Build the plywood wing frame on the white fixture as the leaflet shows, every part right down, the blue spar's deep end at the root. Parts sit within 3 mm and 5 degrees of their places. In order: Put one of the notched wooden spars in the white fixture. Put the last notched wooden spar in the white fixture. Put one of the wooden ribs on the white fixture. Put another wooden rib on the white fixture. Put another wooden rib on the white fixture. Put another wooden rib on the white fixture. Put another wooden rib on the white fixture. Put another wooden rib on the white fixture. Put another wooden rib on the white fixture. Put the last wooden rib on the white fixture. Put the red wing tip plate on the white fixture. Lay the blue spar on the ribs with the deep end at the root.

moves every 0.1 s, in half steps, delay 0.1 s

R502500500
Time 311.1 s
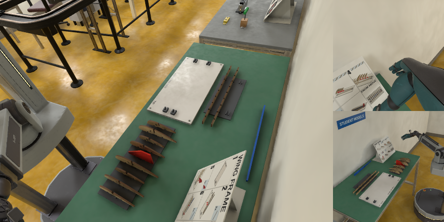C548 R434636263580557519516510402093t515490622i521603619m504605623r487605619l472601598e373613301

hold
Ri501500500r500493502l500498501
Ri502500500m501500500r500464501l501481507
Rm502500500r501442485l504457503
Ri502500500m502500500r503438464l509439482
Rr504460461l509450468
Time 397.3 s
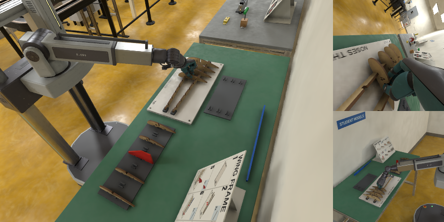C548 R512688491536593488528502596001t515540621i523558622m505555623r492528564l483531556e465634469

Rt499507497i499497499m500495498r500500499
R502500496t499500500i500501500m500501500r500500499l500500499
Rt500499500r499500500l499500500
Rm500501500r499500500l500500501
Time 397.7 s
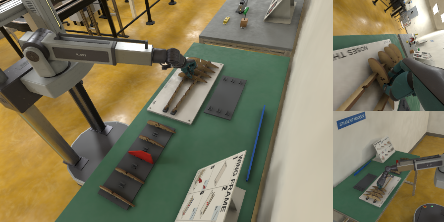C548 R512687490536593488528502596003t515539622i523559622m505556623r492528564l483531556e465634469

Rt500499500i500501500r500500501l500500501
Rm500501500r501500500
Rt500495499i500505500m500505499r501500500l501500501
Rt500489500i500511501m500512500r500501506l501500506
Rt500490500m501510500l500500509
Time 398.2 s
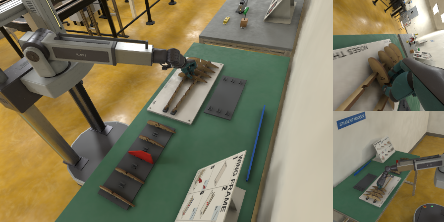C548 R512688490536593488528502596010t515536621i523563622m505559623r492528565l482531557e465634469

R498498500r499503507l500501510
Rr499502507l500501505
Ri500499500r499502506l500502504
Rl500501502
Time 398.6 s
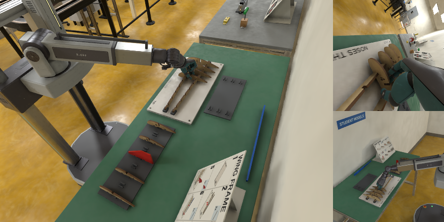C548 R512687491536593488528502596027t515528622i523571623m506567623r492531574l482531566e465633469

Ri500498500l500501502
R500492498i500498500r500500501l500500504
R500478498i500498500l500500503
R500460496
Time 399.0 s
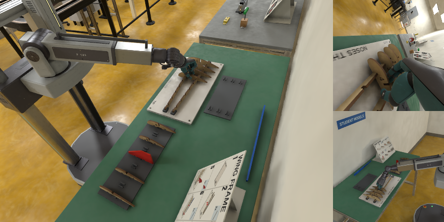C548 R512687491536593488528502596026t515527622i523569623m506568623r491532578l482532568e465633469

R500442496
R490438476t500503500i500498500m500497500
R472450442500502500500t500504500i500496500m500496500
R458468416t501500500i500498500m500499500
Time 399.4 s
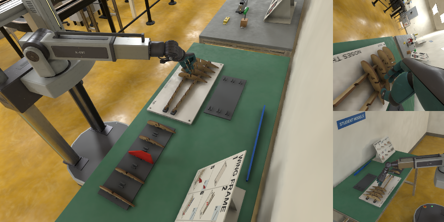C548 R511676489536593488527502596025t515528622i523568623m506567623r491531578l482532570e464624467

R450484406502504500500t501505499i500498500m500497499r500499498
R450494402t500500501m500499500r500500499
R450500402500504500500t500502500
R450504402t500508498i500495499m500496499r500499497l501500499
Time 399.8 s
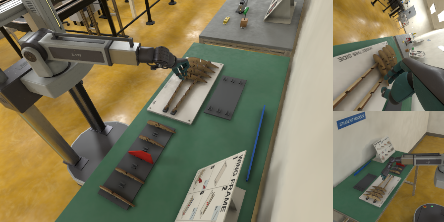C548 R500671467536592488530500595018t516531622i523565623m506563623r491531578l482532570e453620452

R450504402498504502500t500502500i500499500m500499500r500500499l500500501
R450504402500504502500t500499500m500501500
R450504400500504500500r500500501
R452504402498504500500
